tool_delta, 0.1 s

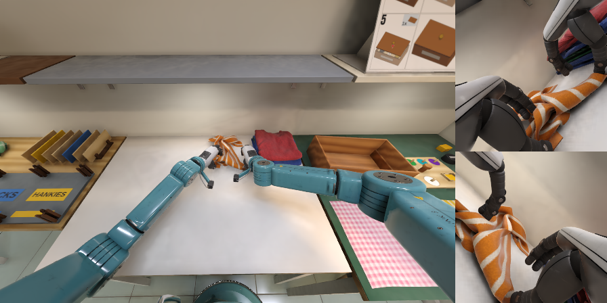R 80 529 462, -5 91 40, -10 -41 91, 45, tips 15 17 125, 21 77 126, 4 77 126. L -48 527 460, 22 86 45, -38 50 -78, 46, tips 15 -16 124, 21 -77 126, 4 -78 126. Base. Head 0 46. Camera 1337, 0 72 70, 100 0 0

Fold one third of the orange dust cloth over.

R500500495504500500491t501504500i500494500m500494500 L500501502500500500503t499504500i500501500m500501500 B500500500 E500499
